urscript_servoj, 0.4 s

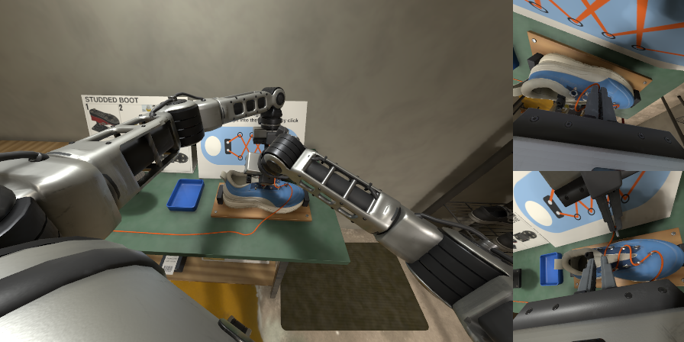R joints 61 -8 -75 82 38 -71 57, 442 211 154, 38 46 -80, 50 -83 -23, 10. L joints 77 25 -80 47 93 -99 55, 529 218 124, -32 -14 -94, 54 -84 -5, 3. Torso joints 455. Base. Head 29 45. Camera 112 39 531, 62 34 -70, 48 -88 0
servoj([1.0631, -0.1352, -1.3156, 1.4291, 0.6706, -1.2447, 0.9870]) # right
rq_move(231) # right
servoj([1.3435, 0.4411, -1.4045, 0.8142, 1.6298, -1.7327, 0.9515]) # left
rq_move(247) # left
set_torso([0.455])
set_base([0.000, 0.000, 0.0000])
set_head([0.4974, 0.7796])

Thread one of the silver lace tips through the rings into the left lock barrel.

servoj([1.0501, -0.1740, -1.3201, 1.3036, 0.6773, -1.1726, 0.9323]) # right
servoj([1.3065, 0.4235, -1.4564, 0.7282, 1.5889, -1.8202, 0.9086]) # left
rq_move(254) # left
